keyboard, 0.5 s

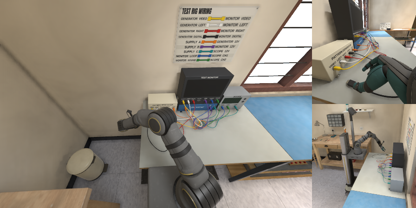R -70 636 478, 7 68 73, 100 0 -9, 26, tips 13 13 105, 13 65 105, 6 37 62. Base. Head -3 45. Camera 718, 0 71 71, 100 0 0

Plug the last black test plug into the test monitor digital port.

> f17 w4
